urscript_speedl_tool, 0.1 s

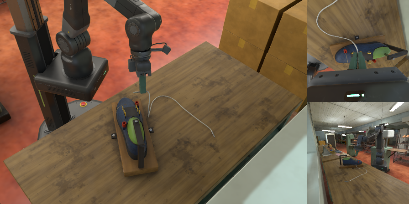R -11 767 767, 6 95 -31, 18 -31 -93, 3. Camera 946, 3 74 68, 100 -3 0

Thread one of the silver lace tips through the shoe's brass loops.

speedl(in_tool([0.059, -0.054, 0.177, 0.00, 0.05, -0.06]), a=5)
rq_move(255)
